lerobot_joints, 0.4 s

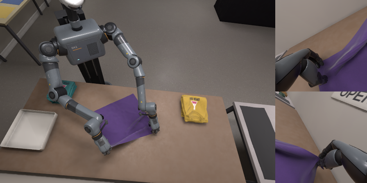R joints 42 24 -37 68 14 -48 39, 768 -144 116, 23 2 -97, 97 8 23, 0, tips 16 43 124, 24 53 126, 6 50 126, -13 48 121. L joints 73 27 -112 39 91 -19 37, 780 215 17, 2 -2 -100, -100 9 -2, 33, tips 17 -21 124, 26 -71 125, 6 -72 124, -15 -70 121. Torso joints 701. Base. Camera 908 -82 1085, -39 30 -87, 50 86 7
{"right_j1.pos": 42.4, "right_j2.pos": 23.6, "right_j3.pos": -36.7, "right_j4.pos": 68.1, "right_j5.pos": 14.1, "right_j6.pos": -48.3, "right_j7.pos": 38.8, "right_grip.pos": 0, "right_thumb_x.pos": 16.4, "right_thumb_y.pos": 43.4, "right_thumb_z.pos": 124.1, "right_index_x.pos": 24.0, "right_index_y.pos": 53.2, "right_index_z.pos": 125.6, "right_middle_x.pos": 5.6, "right_middle_y.pos": 50.1, "right_middle_z.pos": 126.0, "right_ring_x.pos": -12.6, "right_ring_y.pos": 47.9, "right_ring_z.pos": 121.3, "left_j1.pos": 73.0, "left_j2.pos": 27.5, "left_j3.pos": -111.6, "left_j4.pos": 38.8, "left_j5.pos": 91.3, "left_j6.pos": -18.7, "left_j7.pos": 37.1, "left_grip.pos": 35, "left_thumb_x.pos": 17.0, "left_thumb_y.pos": -21.5, "left_thumb_z.pos": 123.7, "left_index_x.pos": 25.7, "left_index_y.pos": -71.0, "left_index_z.pos": 124.6, "left_middle_x.pos": 5.6, "left_middle_y.pos": -71.9, "left_middle_z.pos": 124.4, "left_ring_x.pos": -14.6, "left_ring_y.pos": -69.9, "left_ring_z.pos": 121.4, "t1.pos": 701.3, "forward.pos": 0.0, "left.pos": 0.0, "turn_left.pos": 0.0}

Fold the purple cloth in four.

{"right_j1.pos": 42.6, "right_j2.pos": 23.5, "right_j3.pos": -36.8, "right_j4.pos": 67.5, "right_j5.pos": 14.2, "right_j6.pos": -48.1, "right_j7.pos": 38.8, "right_grip.pos": 0, "right_thumb_x.pos": 20.8, "right_thumb_y.pos": 74.0, "right_thumb_z.pos": 109.0, "right_index_x.pos": 22.0, "right_index_y.pos": 34.1, "right_index_z.pos": 117.1, "right_middle_x.pos": 5.6, "right_middle_y.pos": 39.4, "right_middle_z.pos": 120.3, "right_ring_x.pos": -13.2, "right_ring_y.pos": 48.1, "right_ring_z.pos": 121.2, "left_j1.pos": 71.1, "left_j2.pos": 24.7, "left_j3.pos": -108.3, "left_j4.pos": 33.3, "left_j5.pos": 94.3, "left_j6.pos": -20.0, "left_j7.pos": 30.7, "left_grip.pos": 23, "left_thumb_x.pos": 17.2, "left_thumb_y.pos": -28.5, "left_thumb_z.pos": 122.6, "left_index_x.pos": 25.5, "left_index_y.pos": -67.1, "left_index_z.pos": 124.3, "left_middle_x.pos": 5.6, "left_middle_y.pos": -69.0, "left_middle_z.pos": 124.0, "left_ring_x.pos": -14.5, "left_ring_y.pos": -64.9, "left_ring_z.pos": 121.3, "t1.pos": 701.2, "forward.pos": 0.0, "left.pos": 0.0, "turn_left.pos": 0.0}
